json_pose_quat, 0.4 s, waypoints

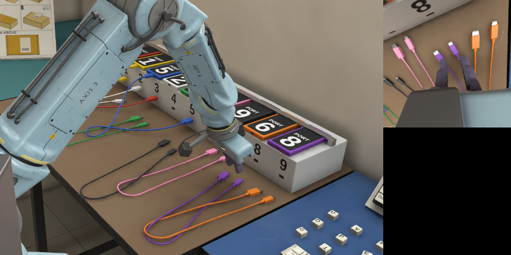R 435 -420 57, 19 -29 -94, -85 -52 -1, 24. Base. Camera -579 -297 679, 88 -3 -47, 0 -100 6
{"arm": {"position": [0.435, -0.420, 0.057], "rotation": [0.082, 0.858, -0.483, 0.155], "gripper": 0.024}, "base": [0.000, 0.000, 0.000]}

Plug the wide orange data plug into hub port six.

{"arm": {"position": [0.393, -0.442, 0.057], "rotation": [0.081, 0.852, -0.494, 0.153]}, "base": [0.000, 0.000, -0.001]}
